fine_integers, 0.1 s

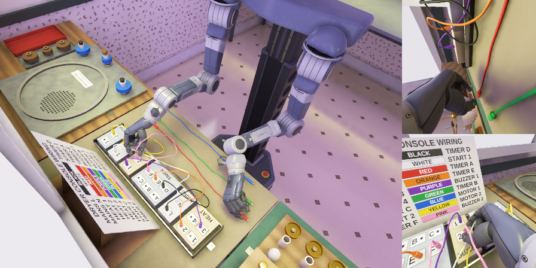R 622 -111 76, 42 45 -79, 73 -68 -1, 9, tips 15 30 125, 15 64 126, 7 44 73, -10 41 64, -21 40 57. L 478 321 33, -1 82 -57, -100 -4 -3, 10, tips 15 -29 124, 15 -65 125, 7 -43 74, -10 -40 66, -21 -39 59. Base. Camera 883 437 920, -47 -41 -78, -71 70 7
62157,-11112,7625,-25162,-10908,-8630,919,1504,2951,12459,1542,6372,12570,657,4369,7338,-997,4059,6388,-2136,3960,5729,47832,32127,3292,-16823,15946,8442,1020,1488,-2894,12404,1544,-6512,12533,653,-4316,7439,-991,-3994,6621,-2093,-3947,5943,0,0,0

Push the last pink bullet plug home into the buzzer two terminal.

62071,-11241,7998,-25159,-10918,-8641,1115,1426,2857,12461,1522,6552,12478,654,4357,7401,-960,4043,6547,-2087,3933,5867,47775,32125,3297,-16823,15943,8441,1022,1485,-2896,12404,1569,-6501,12541,645,-4322,7441,-998,-4007,6552,-2067,-3949,5959,1,2,3
